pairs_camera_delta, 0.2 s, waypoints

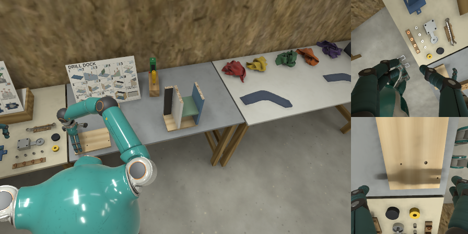R -573 122 1320, -7 56 82, 29 80 -52, 126, tips 0 -90 136, 12 89 137, -12 89 137. L -780 110 1008, -7 59 81, 26 -77 58, 42, tips 0 30 146, 12 -29 147, -12 -29 147. Base. Camera 1235, 7 -58 -81

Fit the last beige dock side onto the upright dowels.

R: position x=-3 y=+11 z=+12 rotation rx=+0.1 ry=-0.3 rz=-0.4 thumb thumb_x=+0 thumb_y=+0 thumb_z=+0 index index_x=+0 index_y=+0 index_z=+0 middle middle_x=+0 middle_y=+0 middle_z=+0 | L: position x=+0 y=+0 z=+0 grip=-1 thumb thumb_x=+0 thumb_y=+0 thumb_z=+0 index index_x=+0 index_y=+0 index_z=+0 middle middle_x=+0 middle_y=+0 middle_z=+0 | base forward=+0 left=+0 turn_left=+0.0
